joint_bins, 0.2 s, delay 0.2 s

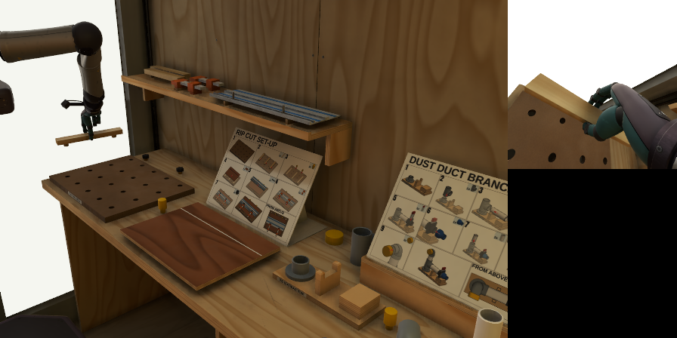R joints 33 85 49 100 -48 10 -52, 480 178 181, 2 8 -100, 23 97 8, 33, tips 14 23 124, 23 70 125, 6 71 125, -10 43 56, -22 42 51. Torso joints 963. Base. Camera -320 -1731 811, 62 70 -37, 75 -66 -1

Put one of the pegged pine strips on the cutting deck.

124 148 131 107 127 139 108 48 129 128 128 128 128 128 128 128 128 128 128 128 128 128 128 128 128 128 128
